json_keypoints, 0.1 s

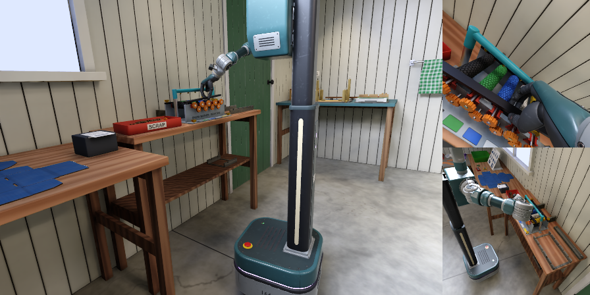R 502 -193 949, 9 -2 -100, 99 -7 9, 12, tips 17 33 124, 27 59 125, 9 59 124, -10 40 61, -21 39 56. Base. Camera -290 1073 1015, 47 -84 -25, -88 -48 -4
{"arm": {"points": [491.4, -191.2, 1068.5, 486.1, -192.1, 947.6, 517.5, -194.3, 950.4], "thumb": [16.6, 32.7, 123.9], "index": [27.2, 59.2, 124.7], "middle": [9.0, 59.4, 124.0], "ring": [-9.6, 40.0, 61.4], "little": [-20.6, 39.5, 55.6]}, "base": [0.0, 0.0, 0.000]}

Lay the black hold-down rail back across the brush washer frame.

{"arm": {"points": [481.3, -188.5, 1068.7, 481.1, -190.5, 948.3, 500.9, -192.8, 950.0], "thumb": [17.8, 57.2, 114.4], "index": [21.6, 47.7, 120.7], "middle": [5.3, 49.8, 120.0], "ring": [-9.6, 39.9, 58.4], "little": [-20.7, 39.5, 54.2]}}
